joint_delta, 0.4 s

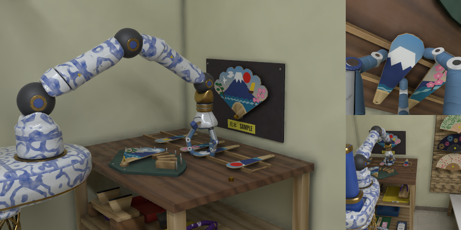R joints 12 56 6 69 -7 55 -90, 640 -90 19, 1 -1 -100, 8 100 -1, 71, tips 0 -39 147, 40 23 146, -39 23 147. Torso joints 523. Base. Camera -391 -1358 473, 56 80 -19, 82 -58 -3

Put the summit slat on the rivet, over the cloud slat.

R500494501500500505500485t500506499i500500500m500500500 B500500500
